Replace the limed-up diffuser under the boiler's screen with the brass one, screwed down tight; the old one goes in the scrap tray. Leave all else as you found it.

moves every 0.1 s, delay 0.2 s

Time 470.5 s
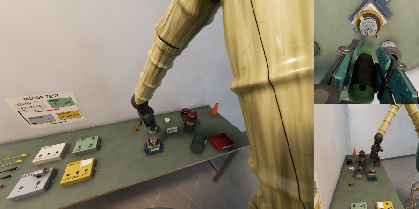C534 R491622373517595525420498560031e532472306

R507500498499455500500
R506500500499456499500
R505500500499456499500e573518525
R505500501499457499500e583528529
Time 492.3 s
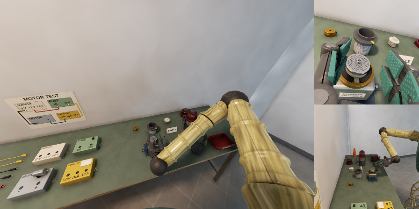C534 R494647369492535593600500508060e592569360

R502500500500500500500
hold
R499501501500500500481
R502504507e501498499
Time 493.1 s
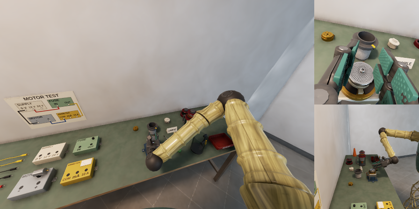C534 R494650373493534594600500507028e593569360

R500508502
R500505500
R499502500
hold
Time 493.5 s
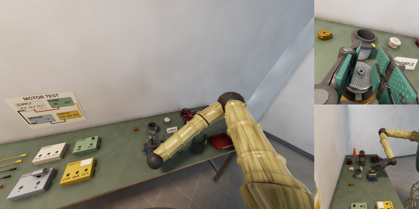C534 R494653376493534594600500507028e593570360

hold
R500500499500500500472
hold
R500499500
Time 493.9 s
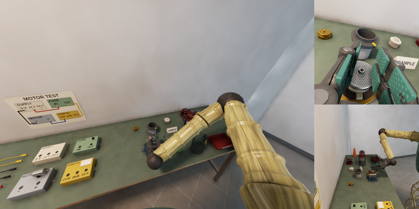C534 R494654376493534594600500507027e593571360

hold
hold
hold
R501500501500492499500
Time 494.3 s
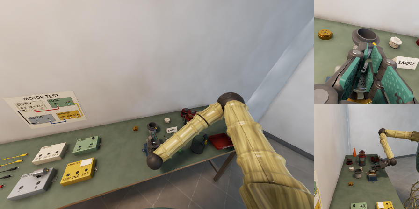C534 R494654376493534594600501507009e593571360

R502500501500484499500
R503499501500482500500
R503499501500482500500
R502499501500481500500e527478486
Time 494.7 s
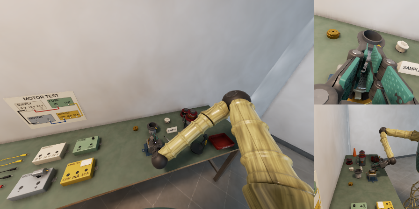C534 R494654376476534591597500525009e601565357

R502498501500483499500
R502492500500489499500
R501486500
R500479500
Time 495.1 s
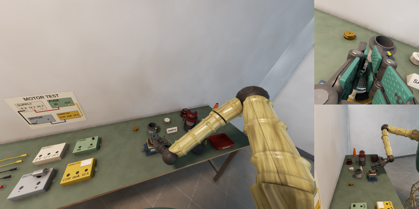C534 R494653376456534583588500547009e610558352

R500476500
R500483499
hold
hold
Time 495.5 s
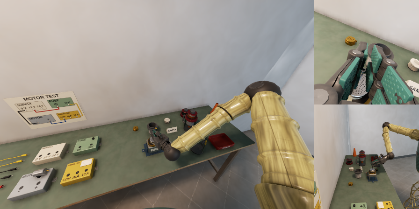C534 R495644376455534583588500547009e613551349

hold
R487490500495499497500
R474480500489498494500
R461482499483498490500
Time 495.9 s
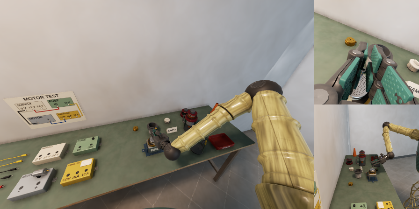C534 R493642376455537582588500548009e611548349

R452490498480497488500e441439500
R449497497479497488500e431442498
R452503497479497488500e428447493
R460512497479497488500e428456491
